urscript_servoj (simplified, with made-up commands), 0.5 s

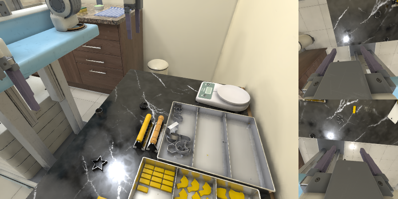R joints 27 4 136 0 40 -27, 524 -310 244, 0 0 -100, 0 -100 0, 80. L joints 12 5 133 0 41 -14, 560 244 249, 0 0 -100, -3 -100 0, 80. Torso joints 723. Camera 836 -427 473, -22 73 -65, 96 29 1
right: servoj([0.4738, 0.0769, 2.3721, -0.0003, 0.6921, -0.4736])
right: rq_move(0)
left: servoj([0.2063, 0.0943, 2.3242, -0.0013, 0.7234, -0.2359])
left: rq_move(0)
set_torso([0.723])

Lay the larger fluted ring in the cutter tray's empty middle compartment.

left: servoj([-0.0787, 0.3357, 2.3315, 0.0628, 0.3722, -0.2291])
left: rq_move(76)
